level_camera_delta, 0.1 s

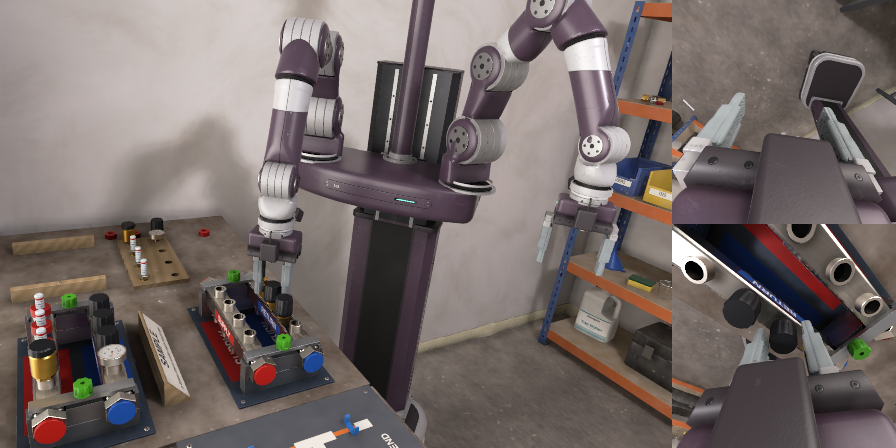R -77 500 902, 0 100 -1, -98 0 18, 44. L 483 374 879, 0 100 0, -94 0 35, 94. Base. Camera 600, 4 36 93, 100 -10 0

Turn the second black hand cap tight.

R500500501500470500500 L500500500 B500500500
